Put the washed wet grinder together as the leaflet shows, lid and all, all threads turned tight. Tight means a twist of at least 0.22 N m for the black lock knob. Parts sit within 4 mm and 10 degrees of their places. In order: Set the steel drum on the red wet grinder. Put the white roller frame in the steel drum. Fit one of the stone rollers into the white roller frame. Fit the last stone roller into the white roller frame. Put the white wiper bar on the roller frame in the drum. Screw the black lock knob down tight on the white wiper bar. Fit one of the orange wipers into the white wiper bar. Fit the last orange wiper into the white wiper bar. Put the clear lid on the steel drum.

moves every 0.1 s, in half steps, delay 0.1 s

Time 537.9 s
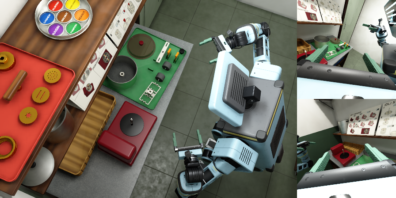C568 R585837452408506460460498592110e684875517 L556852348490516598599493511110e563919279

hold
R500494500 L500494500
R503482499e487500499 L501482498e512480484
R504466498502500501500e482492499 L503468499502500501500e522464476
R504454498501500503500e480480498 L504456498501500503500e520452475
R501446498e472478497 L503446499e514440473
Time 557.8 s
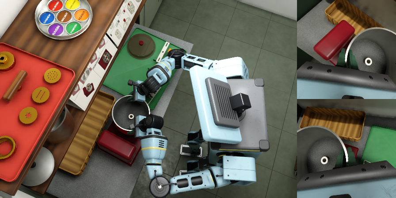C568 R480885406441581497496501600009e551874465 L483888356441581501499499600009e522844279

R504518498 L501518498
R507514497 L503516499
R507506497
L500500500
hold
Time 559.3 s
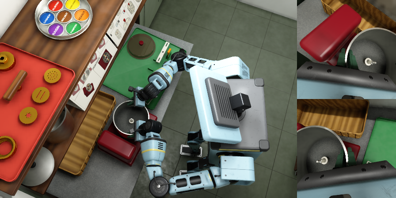C568 R480904406441581497497501600009e557883466 L483907356441581501500499600009e523854279

hold
hold
R508512495 L500514500
R508528495 L500530500
R508532495 L499532502
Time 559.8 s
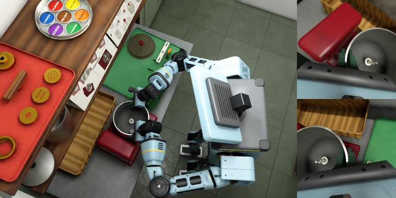C568 R480906406441581498497501600009e558883466 L483909356441581501500498600009e523855279

R506520494 L499522502
R506516494 L500516500
R506514494 L500514500
R508506495 L499508502
R506510494499498497519 L497514501497496501519
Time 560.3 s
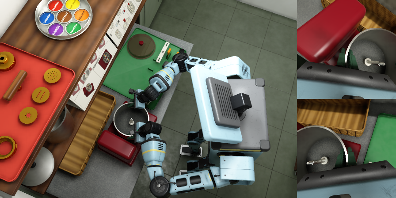C568 R480912406441580497497501600009e560886465 L483915356441581501500498600009e524858280

hold
hold
hold
hold
hold
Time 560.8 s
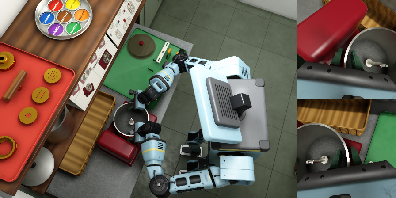C568 R481913405442581497496501600028e560886465 L483917356441580499498500600028e524859281

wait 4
R499496502 L500496500
hold
hold
hold
R500482500 L500482500e494484499
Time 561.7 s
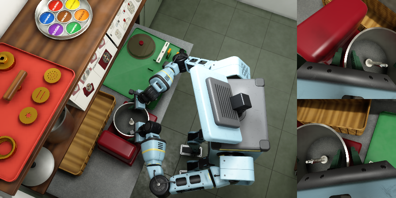C568 R481913405442581497496501600028e560886465 L483916356441580499498500600028e524859281

R500462500 L500462500e493474496
R500446500 L500446500e495470497
R502438501500498500500 L502436497e495466492
R510436511501486498500 L507424484500504496500e498458476
R524444526501476494517 L512414465500508493522e503452455
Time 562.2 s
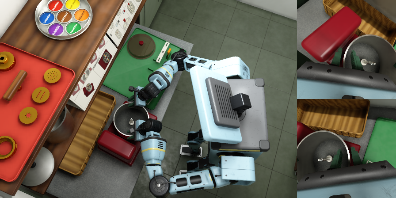C568 R481901405442581495494501600028e557882466 L483904355441581499498500600028e523853280

R537470543502470492500 L515420439500510493500e516454430
R549506555503466490500 L523442418499510490500e527466411
R551528556502466492500 L523454407499510490500e537472406
R549542555502468492500 L524462405498508492500e546476404
R545554550503468490500 L524466400500508493500e555478404
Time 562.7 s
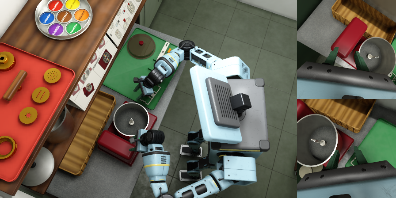C568 R493900418451585482465500594045e567876481 L488886335447585504507500600050e528842261

R541560545503468490500 L524472400499510490500
R541562545505468491500 L525476396499510490500
R538560546504466493500 L525476396498510492500
R541564545504466493500 L525480399498508492500
R540564547506468494500 L525480403498508492500
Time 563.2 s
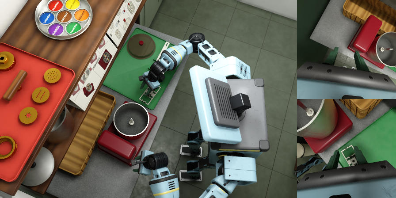C568 R504916431465589472438500578045e583873492 L495879308454589508516500599050e546838235

R538562546508468495500 L520484419498508492500
R537560543506468494500 L515488439499506495500
R530548536505474496500 L507494469
R521534527504482498500
R511518513
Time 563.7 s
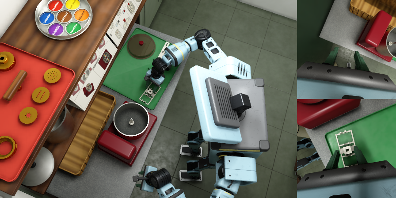C568 R514931441477592469419499559045e592870496 L499875292458590509521500598050e562838223

R504506505501498498500
R500500500
hold
hold
L500500500
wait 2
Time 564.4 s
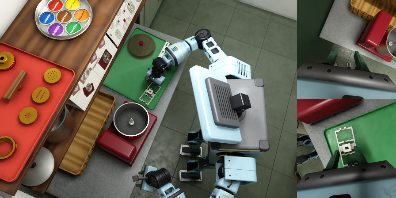C568 R515933443478593469418500557045e593870497 L499875292459591509521500598050e562838223

hold
hold
L500502500
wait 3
R495520492500498500500
R490542485
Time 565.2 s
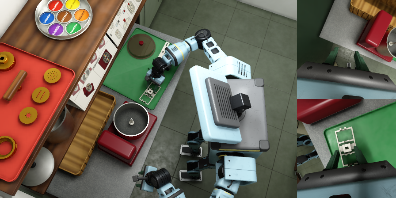C568 R514933442478593469418500557045e593870497 L499876292459591509521500598050e562838223

R493546489
R497538498 L498500499
R500530500
R502522501
R500510500
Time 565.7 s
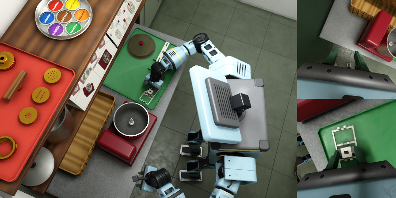C568 R513944441479593469417500556045e591875493 L498876292459591509521500598050e562838223

hold
hold
R500500500500500500460
R500500500500500500460
R500500500500500500461
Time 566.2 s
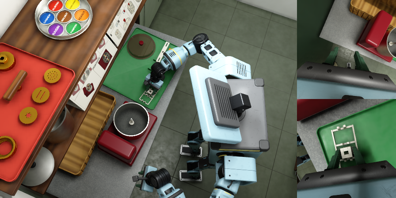C568 R513945441479593469417500556032e591876493 L498876292459591509521500598050e562838223

hold
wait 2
R500474500
R500444500
R499414502500498500500
R500400500
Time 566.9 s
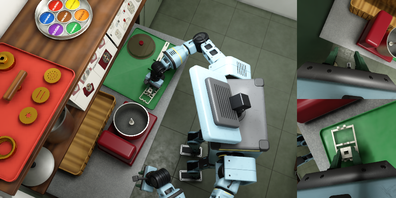C568 R513939441478593469417500556029e591874494 L498876292459591509521500598050e562838223

R497392493500496500500
R493396484
R486396473500496500500
R481402461
R477410449500496500500
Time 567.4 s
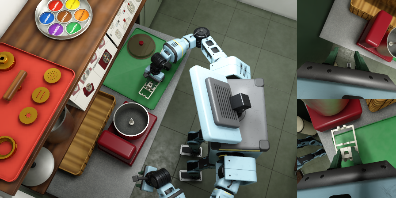C568 R512911437479593469416499554029e587866497 L498876292459591509521500598050e562838223

R473418440e429494467
R466434424500498500500e419498456
R461456414500496500500
R459484408
R457500404500498500500
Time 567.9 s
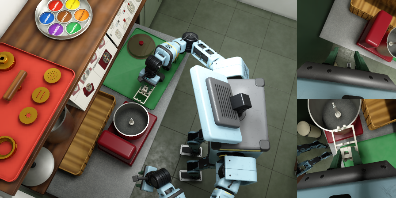C568 R504891419481593468414500551029e567865486 L499876292459591509521500598050e562837223

R458514403499496502500
R459520408
R468518425501498503500
R474514445502498501500
R486506473
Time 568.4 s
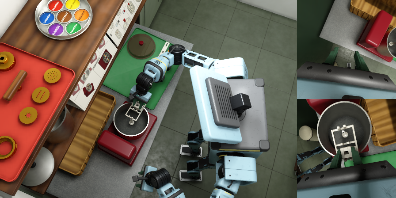C568 R493894395481593468413499549029e550869468 L498876292459591509521500598050e562837223

R498502492
hold
hold
hold
hold
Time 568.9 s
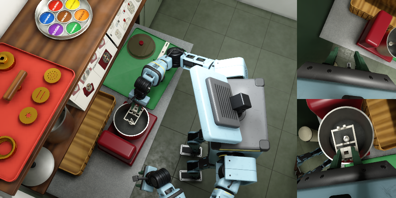C568 R491895391481593468412499548029e548869464 L498876292459591509521500598050e562837223

hold
hold
R499500502
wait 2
R500500500
hold
R499500495
R483500469
R470502445
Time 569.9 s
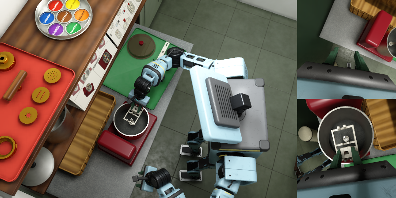C568 R491895391481593468412499548029e548869464 L498876292459591509521500598050e562837223

R472504446
R481510461
R490510482
R498510496
R502514501
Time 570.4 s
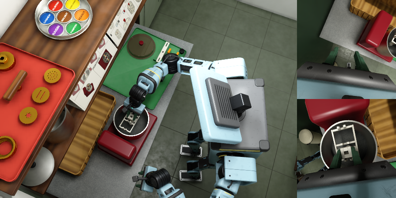C568 R485897380482593468412499548029e542869454 L498876292459591509521500598050e562837223

R500522500
R500524500
R500522500
R500514500
hold
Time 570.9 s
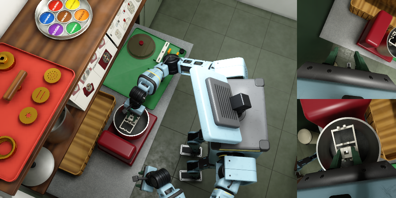C568 R485902380482593468412499548029e543872454 L498876292459591509521500598050e562837223

hold
hold
hold
R502524501
R502546501
R500554500
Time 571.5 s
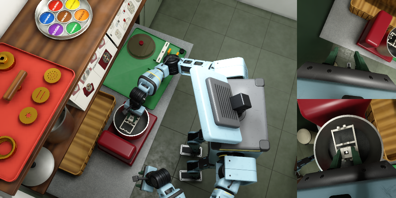C568 R485907380482593468413499548029e544873454 L498876292459591509521500598050e562837223

R500548500
R500534500
R500522500500500500511
hold
hold
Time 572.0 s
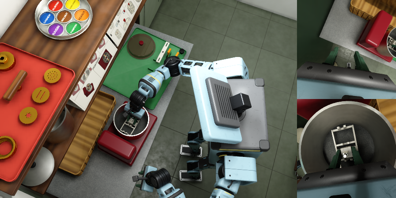C568 R485916380482593468412499548039e546877454 L498876292459591509521500598050e562837223

hold
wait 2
R500484500
R500462500500502500500
R501436505500516500500
R507420511500530500518
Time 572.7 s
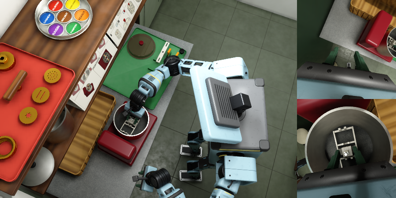C568 R485911380481593468414499550040e545876454 L498876292459591509521500598050e562837223

R518418525500534500500
R532430540500536500500
R546458555500536500500
R554486565500536500500
R560508568500536500500
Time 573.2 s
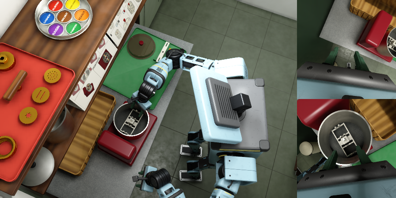C568 R493894391471593476435499576058e547870462 L498876292459591509521500598050e562837223

R561522569500536500500
R557530569501534498500
R556534570501536498500
R553534571500536500500
R548534573500536500500
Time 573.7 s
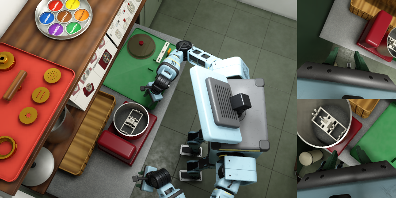C568 R509901410465593487464499593058e563874479 L498876292459591509521500598050e562837223

R534536576500536500500
R520540579500534500500
R515544584500536500500
R516546586501536498500
R522542588500536500500
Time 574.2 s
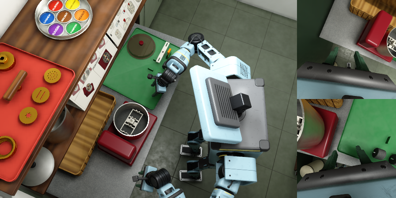C568 R517912431462593499498500600058e582872492 L498876292459591509521500598050e562837223

R528540589500536500500
R537538587500536500500
R538534585500536500500
R543530581500534500500
R543526577500534500500
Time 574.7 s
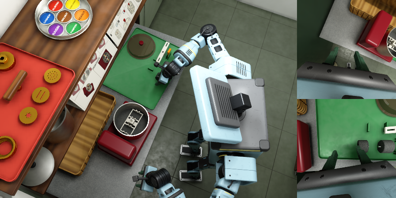C568 R526922455464593512531500595058e600863500 L498876292459591509521500598050e562837223

R534522560500528500500
R522518546500520500500
R509510524501510498500
R502502508 L500500500
hold
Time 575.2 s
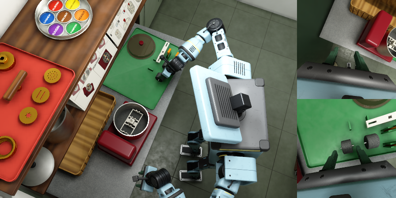C568 R533926467467593518548500588058e608853504 L498876292459591509521500598050e562837223

hold
hold
hold
R491520504
R484538507500498500500
R488542505
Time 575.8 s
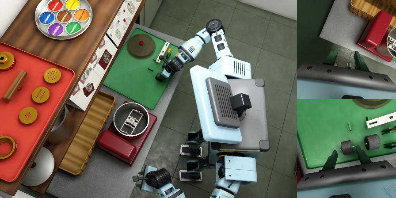C568 R531929468467593518548500588058e607854503 L499876292459591509521500598050e562837223

R495538501
R500530500
R502520501
R501510498
hold
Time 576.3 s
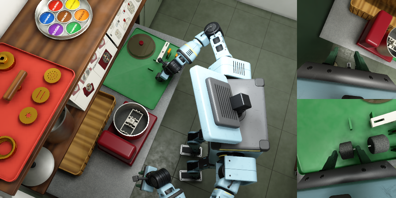C568 R530937468467593518548500588058e606860502 L499876292459591509521500598050e562837223

hold
R500500500500500500460
R500500500500500500460
R500500500500500500460
R500500500500500500460
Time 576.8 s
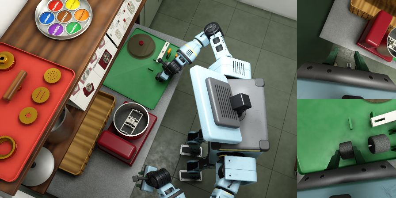C568 R530937468467593518548500588039e606860502 L499876292459591509521500598050e562837223

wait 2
R500488500
R498472499
R493442489
R486418473
R475418452
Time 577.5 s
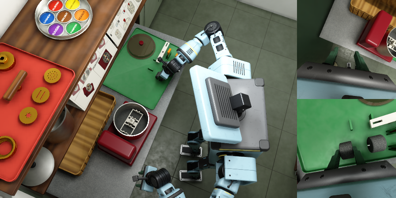C568 R530931467467593518548500588039e606858503 L498876292459591509521500598050e562837223

R465430433
R459436424
R458438422e418552463
R458440422
R460438423
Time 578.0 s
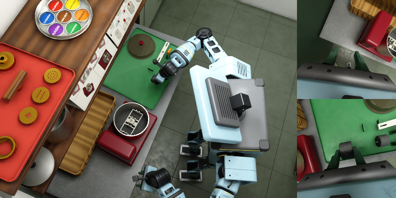C568 R521912450468593518548500588039e591868496 L498876292459591509521500598050e562837223

R461438421e402506449
R459440420e399472454
R458442422e401452455
R458446422e408442452
R457450419501500503500e413436446
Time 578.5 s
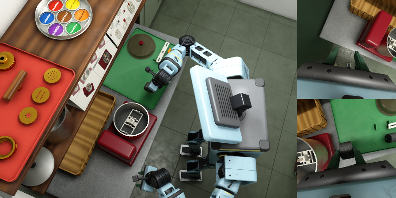C568 R510896429468593518548500588039e564867483 L498876292459591509521500598050e562837223

R456454413e420430439
R455464411e428428434
R454468410e435424429
R454478410e444426422
R452482409499502502500e452430416
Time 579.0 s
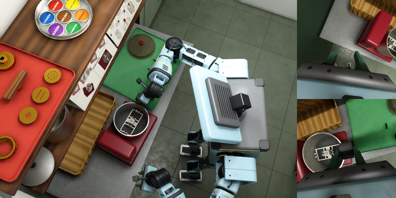C568 R497885405467593518548500588039e542848466 L498876292459591509521500598050e562838223

R452486409e460454411
R451494406e464482404
R453506407e472500402
R454516412e480506404
R467546434
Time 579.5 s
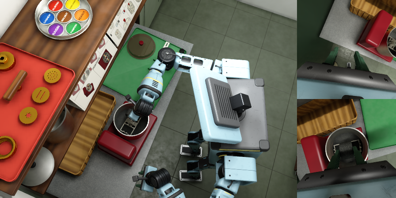C568 R484883380468593519549500587039e531838441 L498876292459591509521500598050e562838223

R481576458
R491574480
R496554495
R500536500
R502526501
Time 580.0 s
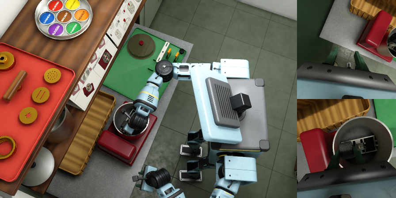C568 R478899369467593518549500587039e530846429 L498876292459591509521500598050e562837223

R502512501
hold
hold
hold
hold
R503512499
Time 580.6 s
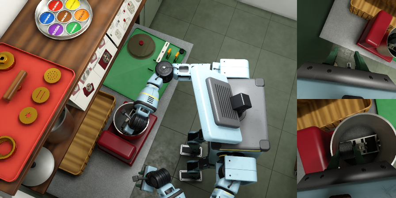C568 R478902370467593518549500587039e530848429 L498876292459591509521500598050e562837223

R504524498
R503528499500498500500
R503526499
R502526501
R500526500
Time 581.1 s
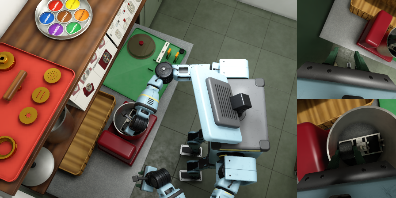C568 R479909369467593518548500588039e531851429 L498876292459591509521500598050e562837223

R500522500
R501518498
R500512500
R500508500500500500510
R500504500500500500508
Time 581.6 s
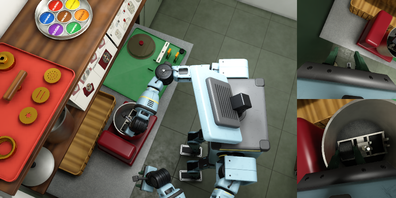C568 R479914369467593518548500588039e531854428 L499876292459591509521500598050e562837223

hold
hold
hold
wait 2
R500490500
R501474503
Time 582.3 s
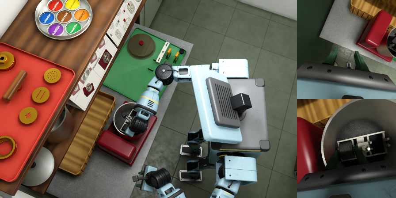C568 R479915369467593518548500588047e531854428 L499876292459591509521500598050e562837223

R506444510
R513420522500500500510
R526426550
R541452576
R550478592
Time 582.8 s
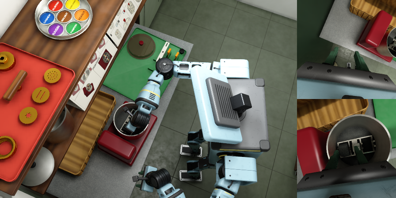C568 R482900375466593517548501588047e531847436 L498876291458591509521500598050e562837223

R551494598
R553504599501502498500
R553506599e547496598
R555508600e554494597
R555508600
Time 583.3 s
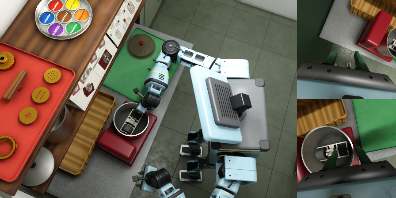C568 R496897401466592518548501588057e541846463 L498876292459591509521500598050e562837223

R553510599
R552512596
R552518596
R552522596
R545526597
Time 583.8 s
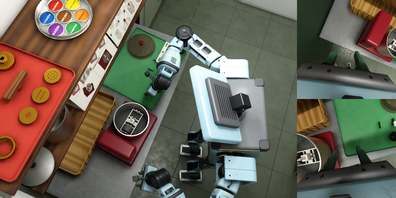C568 R511900428466592518548500588057e562846487 L499876292459591509521500598050e562838223

R538530597e602492556
R537536599
R536538596
R543542593
R547542589498502499500
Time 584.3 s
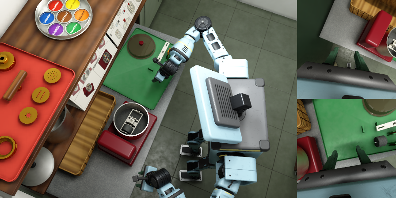C568 R522909454467592518548500588057e590845502 L499876292459591509521500598050e562837223

R557540588
R562538583500500500500
R561540581
R555540579
R542534569
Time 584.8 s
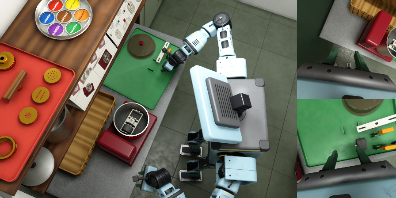C568 R538920478467593518549500587057e617840505 L499876292459591509521500598050e562837223

R529526552
R514514527
R505504508
hold
hold
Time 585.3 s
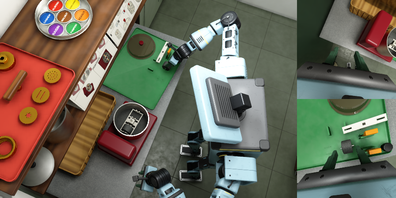C568 R545926489467593518548500587057e625837504 L499876292459591509521500598050e562837223

hold
hold
hold
R499500497
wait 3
R491520504
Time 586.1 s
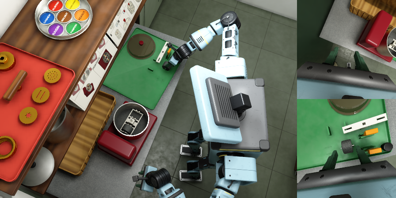C568 R545926489467593518549500587057e625837504 L499876292459591509521500598050e562837223

R483540509500498500500
R486544508
R496538502
R502530501
R503520499
